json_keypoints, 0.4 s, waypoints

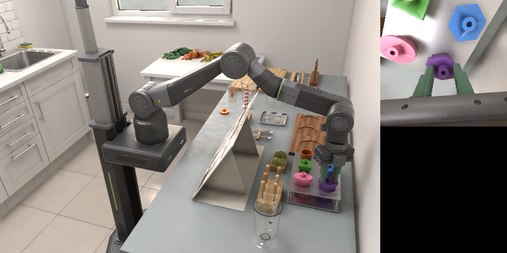R 781 -117 962, 0 0 -100, 87 50 0, 31. Base. Camera 705 -1079 1685, -34 80 -50, 93 36 -6
{"arm": {"points": [781.0, -117.2, 1081.6, 758.4, -129.5, 961.6, 803.0, -104.0, 961.6]}, "base": [0.0, 0.0, 0.000]}

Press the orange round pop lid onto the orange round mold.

{"arm": {"points": [778.0, -113.3, 1103.8, 755.3, -125.6, 983.8, 799.9, -100.1, 983.8]}, "base": [0.0, -0.1, 0.000]}
